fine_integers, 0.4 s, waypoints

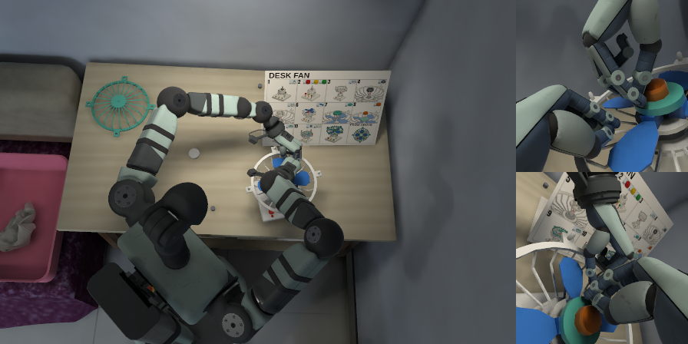R 490 15 183, 3 1 -100, 97 23 3, 0, tips 15 44 100, 23 43 105, 6 42 103, -8 36 47. L 537 28 153, -29 -49 -82, -43 84 -34, 0, tips 14 -40 99, 22 -43 106, 4 -38 104, -9 -35 50. Base. Camera -7 -260 1580, 29 23 -93, 71 -70 5
49002,1480,18306,19402,24428,397,0,1549,4388,9966,2292,4300,10476,637,4203,10294,-838,3647,4682,53689,2822,15267,5078,-26248,6193,0,1354,-3952,9919,2209,-4280,10580,433,-3795,10356,-883,-3472,5031,0,0,0

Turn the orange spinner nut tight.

48981,1409,18338,19400,24437,379,0,1475,5633,9219,1670,3137,9976,464,3296,9791,-832,3623,4728,53647,2813,15289,5076,-26256,6193,0,1063,-3389,10121,2169,-4267,10576,473,-4113,10466,-881,-3547,4977,-6,-2,-2
